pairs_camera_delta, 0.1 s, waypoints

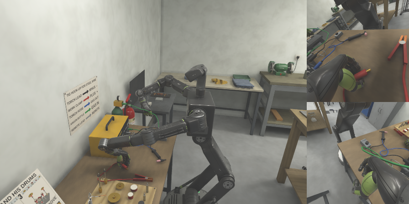R -30 116 1904, 22 71 67, 36 58 -73, 15, tips 17 26 107, 17 69 108, 6 43 74, -10 40 66, -21 39 60. L -195 429 1402, 13 96 24, -73 26 -64, 33, tips 15 -23 124, 21 -71 125, 4 -71 125, -12 -71 121, -28 -74 109. Base. Camera 947, 1 -92 -38

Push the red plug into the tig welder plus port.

R: position x=-2 y=+1 z=+1 rotation rx=+0.3 ry=-0.1 rz=+0.1 grip=+1 thumb thumb_x=+0 thumb_y=-1 thumb_z=+0 index index_x=+0 index_y=+1 index_z=-1 middle middle_x=+0 middle_y=+0 middle_z=+0 ring ring_x=+0 ring_y=+0 ring_z=-1 little little_x=+0 little_y=+0 little_z=+0 | L: position x=+0 y=+3 z=+1 rotation rx=-0.2 ry=+0.0 rz=+0.0 grip=+1 thumb thumb_x=+0 thumb_y=+0 thumb_z=+0 index index_x=+0 index_y=+0 index_z=+0 middle middle_x=+0 middle_y=-1 middle_z=+1 ring ring_x=+0 ring_y=-1 ring_z=+1 little little_x=+0 little_y=+0 little_z=+0 | base forward=+0 left=+0 turn_left=+0.0
